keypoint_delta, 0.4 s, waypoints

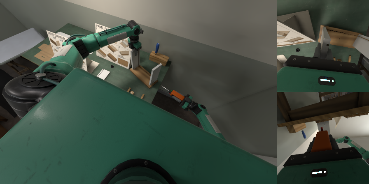R 314 723 310, -76 6 64, -64 0 -77, 42. L -29 579 636, 1 100 1, 68 0 -74, 15. Base. Head 28 65. Camera 774, 0 91 42, 100 0 0

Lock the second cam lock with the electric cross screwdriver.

R500499500494500492506500507 L485498485493501513509501488 B500500500 E501500
